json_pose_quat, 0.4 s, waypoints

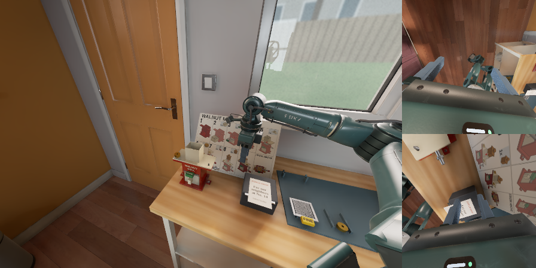R 447 -346 171, 1 0 -100, 63 -78 1, 39. L 268 469 427, 0 0 -100, 50 -87 0, 110. Base. Head -21 29. Camera 114 -33 500, 82 -32 -48, -36 -93 0
{"right": {"position": [0.447, -0.346, 0.171], "rotation": [0.003, 0.943, 0.333, 0.003], "gripper": 0.039}, "left": {"position": [0.268, 0.469, 0.427], "rotation": [0.001, 0.966, 0.258, 0.001], "gripper": 0.110}, "base": [0.000, 0.000, 0.000], "head": [-0.370, 0.498]}

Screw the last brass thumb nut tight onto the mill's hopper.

{"right": {"position": [0.410, -0.406, 0.133], "rotation": [0.005, 0.831, 0.557, 0.001]}, "left": {"position": [0.268, 0.469, 0.426]}}
